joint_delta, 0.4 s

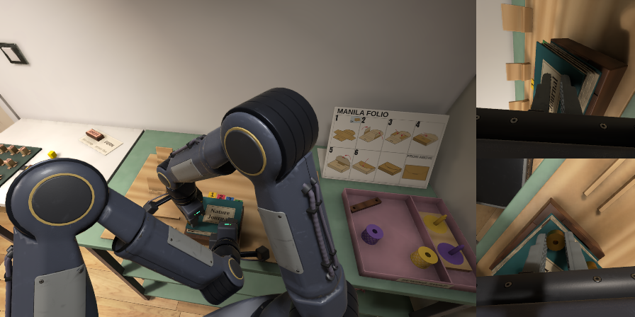R joints -42 40 -22 104 -6 46 102, 421 -47 101, 0 0 -100, 96 29 0, 23. L joints -36 58 28 126 50 -67 47, 354 -147 106, 74 -38 -56, -50 26 -83, 12. Torso joints 498. Base. Camera 46 -33 714, 64 -29 -71, -41 -91 0

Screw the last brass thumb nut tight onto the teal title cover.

R453515434499564499698488 L502503499499501506498501 B500500500
